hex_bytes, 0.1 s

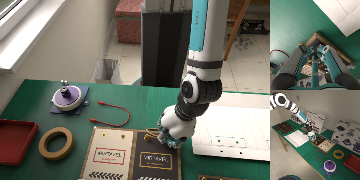R 88 577 290, -21 98 0, -35 -7 -93, 6, tips 0 -10 146, 10 -3 146, 6 9 146, -7 9 146, -10 -3 146. Base. Camera 615, -3 76 65, 100 3 0

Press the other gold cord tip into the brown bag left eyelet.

7FB8017F1800800800D0C800800800800800800800800800800800800800800800800800800
